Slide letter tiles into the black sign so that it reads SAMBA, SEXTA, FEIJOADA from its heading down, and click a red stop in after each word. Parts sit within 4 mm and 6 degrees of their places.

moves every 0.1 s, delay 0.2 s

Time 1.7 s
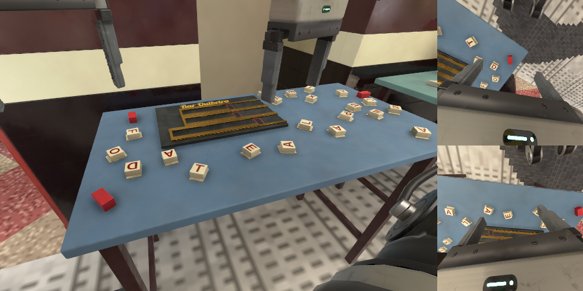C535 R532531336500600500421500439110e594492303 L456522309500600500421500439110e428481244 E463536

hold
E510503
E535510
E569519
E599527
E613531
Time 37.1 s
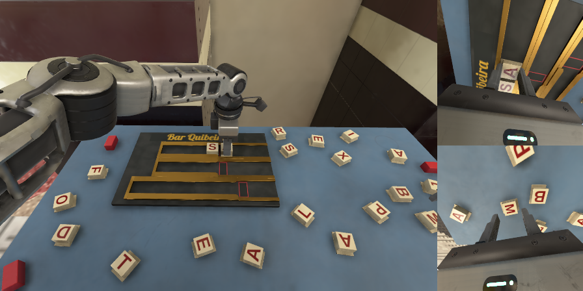C545 R622602304500600501479499598048e631527235 L505610356500600500499500400033e456536308 E500546

R501524500 L481502500
R501522500 L485502500
R500515500 L491502500
R500506500500499500474 L496502500500500500515
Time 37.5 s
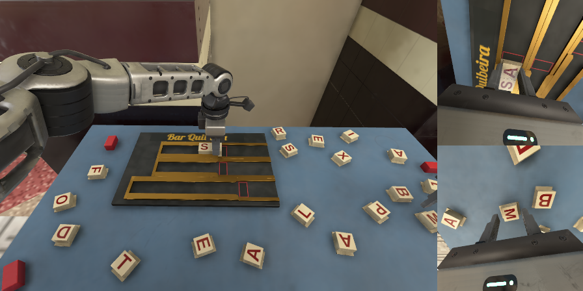C545 R623610303500600500478500598048e631529236 L498610356500600500500500400033e448535309 E500546

R500502500
hold
hold
R500498500 L500497500
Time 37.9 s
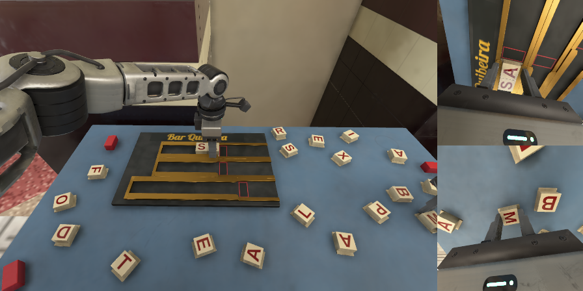C545 R623613303500600500477499597033e631530237 L496610356500600500500500400048e446535309 E500546

R500489500 L500488500
R498478501 L499475499
R489474505500501500500e500496496 L495458490500503500500e484471500
R478476511500502500500 L489450479500507500500e472464498
R462482518500502500500 L480460464500511500500e458467493
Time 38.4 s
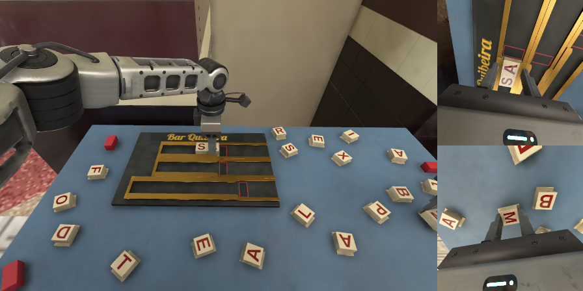C545 R622609303500600500477500597033e631528236 L496605356500600500500500400048e444532309 E500546

R449488524500503499500 L473477451499515500500e450475488
R441495527500503499500 L469490444499517501500
R439498528500503500500 L468497441499518501500
R439500528500504501500e483521552 L468501440499518500500
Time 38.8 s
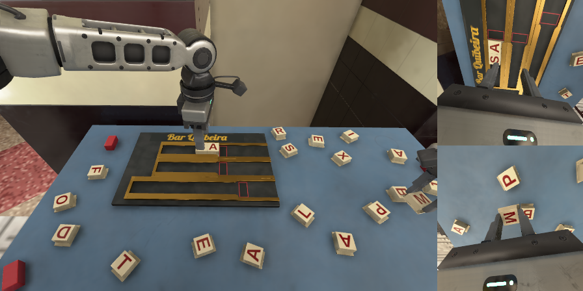C545 R607601310500600500481500598033e631532243 L489589342500600501484501401048e428518306 E500546

R439500529500504501500 L468501441499518500500
R439500529500503500500 L469501443499518500500
R438500528500503500500 L472501448499516500500e468497477
R439500528501504500500 L478501458499513501500
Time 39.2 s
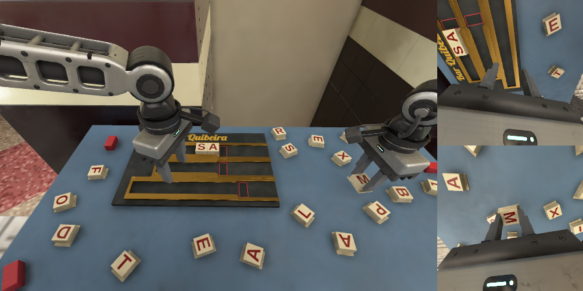C545 R581600322500600500486500599033e624542264 L475588317500600501459501409048e408515297 E500546

R439500528501504500500 L484500469499510501500
R439501529500503500500 L490501481
R439500528500503500500 L495501491499502500500
R439500528501503501500 L498501497
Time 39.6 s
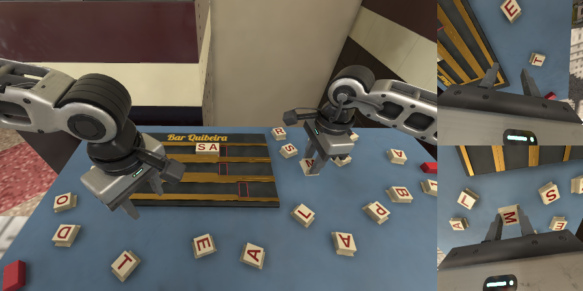C545 R555600334500600500491500600033e608549286 L466588299500600501442501419048e397514289 E500546

R439500528501503501500
R442500527501503500500
R447500525501503500500
R457503520501503501500
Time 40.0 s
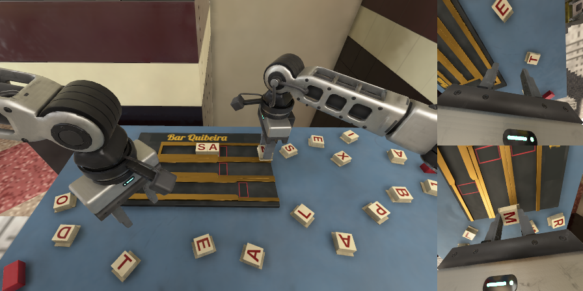C545 R528601346500600499496501600033e584550301 L465589296500600500441500420048e395515287 E500546

R469506515
R482511510
R492514505
R498515501500500500500
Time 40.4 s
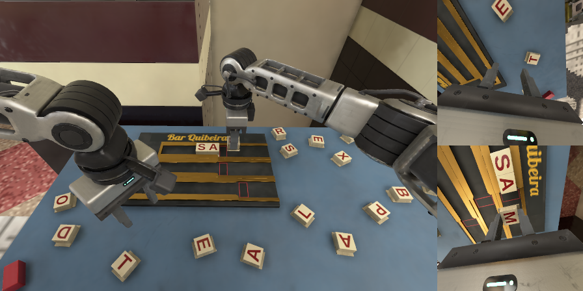C545 R509602355500600500500500600033e563549307 L465589296500600500441500420048e396515287 E500546

R499512500
R500508501
hold
R501502500
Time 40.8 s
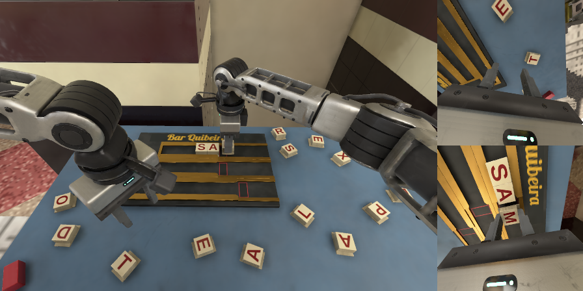C545 R507607356500600500500500600033e560550306 L465589296500600500441500420048e395515287 E500546

hold
hold
hold
hold
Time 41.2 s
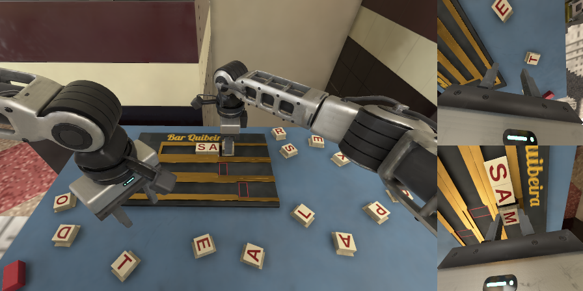C545 R507609356500600500500500600033e559551306 L465589296500600500441500420048e395515287 E500546

R500500499500501500500
R500501499
R500504499
R500507500
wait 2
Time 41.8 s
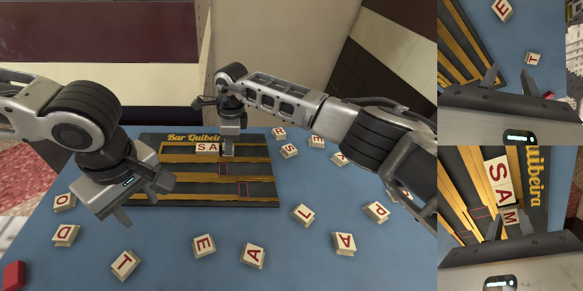C545 R507610356500600500501500600033e560551306 L465589296500600500441500420048e395515287 E500546

hold
R493501500
R486501500
R480501500
R478501500
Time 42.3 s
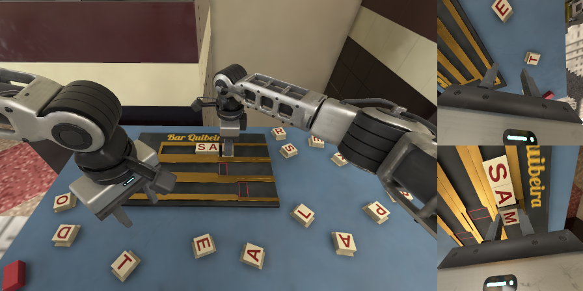C545 R506610356500600500501500600033e558552306 L465589296500600500441500420048e395515288 E500546

R481501500
R486501500
R492501500
R496501500500500500515
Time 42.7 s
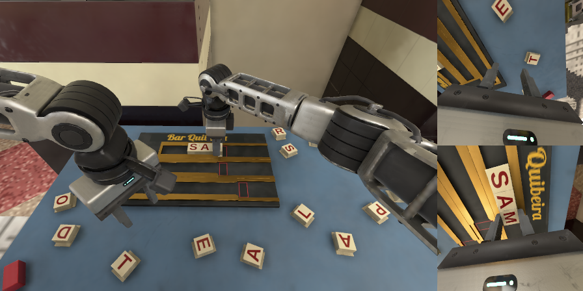C545 R498610356500600500501500600033e550551306 L465589296500600500441500420048e395515288 E500546

hold
hold
hold
R500498500
